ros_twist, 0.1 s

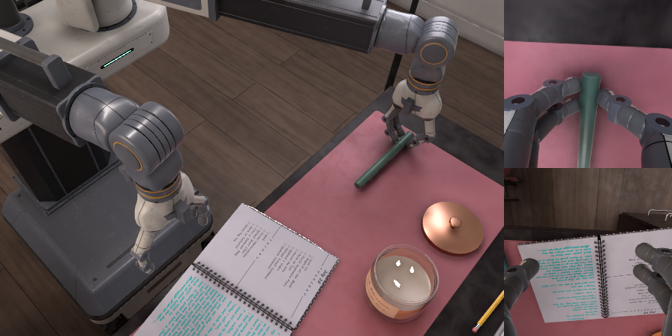R 579 -84 126, 0 0 -100, -10 99 0, 95, tips 0 -58 145, 12 54 146, -12 54 146. L 699 432 26, 4 0 -100, 100 0 4, 14, tips 0 17 145, 12 -14 147, -12 -14 146. Camera 916 -257 796, -41 43 -80, 72 69 0

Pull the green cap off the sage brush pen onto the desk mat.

right_twist: {linear: {x: 0.009, y: 0.046, z: -0.001}, angular: {x: -0.01, y: 0.00, z: 0.41}}
right_gripper: {position: 0.079}
right_thumb: {thumb_x: 0.000, thumb_y: 0.018, thumb_z: 0.000}
right_index: {index_x: 0.000, index_y: -0.044, index_z: -0.001}
right_middle: {middle_x: 0.000, middle_y: -0.045, middle_z: -0.001}
left_twist: {linear: {x: 0.001, y: -0.002, z: 0.019}, angular: {x: 0.00, y: 0.00, z: 0.00}}
left_gripper: {position: 0.000}
left_thumb: {thumb_x: 0.000, thumb_y: 0.000, thumb_z: 0.000}
left_index: {index_x: 0.000, index_y: 0.000, index_z: 0.000}
left_middle: {middle_x: 0.000, middle_y: 0.000, middle_z: 0.000}
